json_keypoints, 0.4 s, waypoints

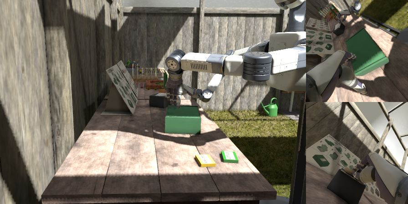R 590 -445 95, 90 -16 -41, 40 -7 91, 0, tips 15 43 123, 21 53 126, 4 53 124, -12 48 121, -28 50 109. L 624 114 146, 1 10 -99, 9 99 10, 96, tips 15 13 123, 22 -106 124, 4 -107 125, -13 -107 121, -28 -104 103. Base. Camera 789 1378 428, -4 -98 -21, -100 4 0
{"right": {"points": [482.1, -426.3, 144.1, 585.9, -444.7, 85.8, 593.9, -446.0, 104.1], "thumb": [15.0, 42.6, 123.5], "index": [20.8, 52.8, 125.9], "middle": [3.6, 53.1, 124.5], "ring": [-12.2, 48.2, 120.5], "little": [-27.8, 49.7, 109.2]}, "left": {"points": [622.7, 101.3, 265.1, 628.6, 171.0, 151.6, 618.7, 56.0, 139.8], "thumb": [14.7, 12.5, 122.9], "index": [21.5, -105.5, 124.3], "middle": [4.3, -106.5, 125.1], "ring": [-12.5, -107.3, 121.4], "little": [-28.1, -103.6, 102.7]}, "base": [0.0, 0.0, 0.000]}

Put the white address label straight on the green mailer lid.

{"right": {"points": [482.1, -426.4, 199.0, 585.9, -444.7, 140.8, 593.9, -446.0, 159.1], "thumb": [16.9, 58.1, 116.9], "index": [20.0, 41.8, 121.7], "middle": [4.0, 50.3, 122.6], "ring": [-12.5, 48.7, 121.2], "little": [-27.6, 50.6, 109.2]}, "left": {"points": [621.4, 101.7, 265.4, 627.4, 171.4, 151.9, 617.5, 56.4, 140.1], "thumb": [15.7, 11.8, 123.2], "index": [22.3, -105.8, 123.6], "middle": [4.3, -106.7, 125.0], "ring": [-12.5, -107.1, 121.5], "little": [-28.6, -104.9, 102.1]}, "base": [-0.1, 0.1, 0.000]}
